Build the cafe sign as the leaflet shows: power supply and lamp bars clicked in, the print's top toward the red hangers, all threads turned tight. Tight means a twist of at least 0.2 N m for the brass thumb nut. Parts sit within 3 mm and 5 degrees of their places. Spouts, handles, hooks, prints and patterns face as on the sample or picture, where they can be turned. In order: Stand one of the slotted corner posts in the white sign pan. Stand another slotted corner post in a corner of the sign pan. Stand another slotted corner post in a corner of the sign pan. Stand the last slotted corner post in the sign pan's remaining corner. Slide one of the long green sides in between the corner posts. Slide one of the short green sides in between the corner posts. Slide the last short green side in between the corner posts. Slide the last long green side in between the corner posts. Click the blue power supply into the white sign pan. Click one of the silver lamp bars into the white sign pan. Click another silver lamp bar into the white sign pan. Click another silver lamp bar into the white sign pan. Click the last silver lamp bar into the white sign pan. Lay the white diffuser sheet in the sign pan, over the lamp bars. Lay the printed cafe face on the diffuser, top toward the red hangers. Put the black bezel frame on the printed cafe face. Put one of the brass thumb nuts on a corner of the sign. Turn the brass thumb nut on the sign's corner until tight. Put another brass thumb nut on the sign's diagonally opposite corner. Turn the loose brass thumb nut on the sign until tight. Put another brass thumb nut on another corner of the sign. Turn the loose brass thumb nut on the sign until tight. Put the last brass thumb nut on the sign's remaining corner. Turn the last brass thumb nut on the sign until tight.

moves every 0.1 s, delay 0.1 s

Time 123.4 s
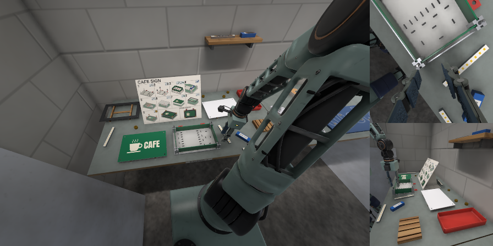C551 R556645348488599502523500597044e553508292 E492550

R544503514499518495500
R544504515499517496500
R544507515498517496500
R544510514498518496500
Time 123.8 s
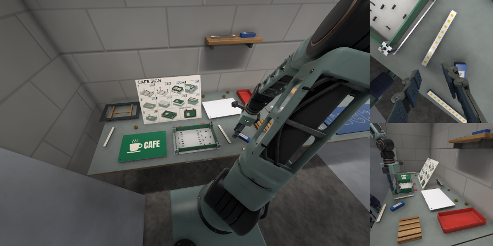C551 R575647354494600503547500588044e557511297 E492550

R539513513498516496500
R533515510499513496500
R522514507500509497500
R511511504500505499500
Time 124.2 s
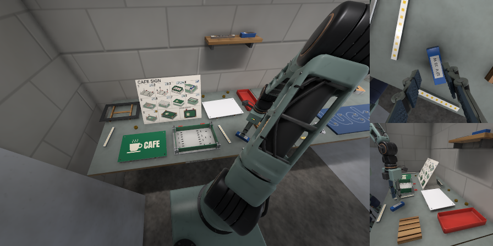C551 R591652360499600501566500575044e563518305 E492550

R503506501
R500502500500500499500
hold
hold
